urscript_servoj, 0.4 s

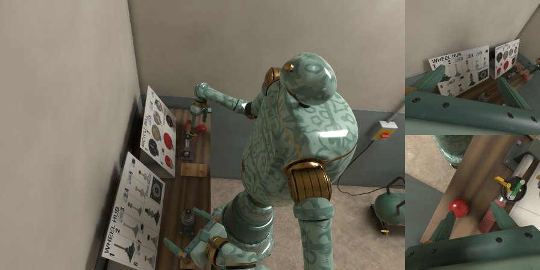R joints 1 21 19 97 81 -133 83, 332 -404 85, 1 21 -98, 72 67 15, 74. L joints -17 56 39 131 -105 73 -40, 385 333 433, 68 -58 -44, -65 -76 1, 110. Torso joints 509. Base. Camera 383 608 1177, -5 -64 -76, -100 -1 8
servoj([0.0245, 0.3616, 0.3301, 1.6886, 1.4218, -2.3286, 1.4519]) # right
rq_move(83) # right
servoj([-0.3042, 0.9733, 0.6782, 2.2911, -1.8371, 1.2687, -0.7031]) # left
rq_move(0) # left
set_torso([0.509])
set_base([0.000, 0.000, 0.0000])

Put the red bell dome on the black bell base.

servoj([-0.0706, 0.3921, 0.2725, 1.7106, 1.1568, -2.1093, 1.0773]) # right
servoj([-0.3041, 0.9733, 0.6777, 2.2902, -1.8368, 1.2684, -0.7040]) # left
set_base([0.000, 0.000, -0.0001])
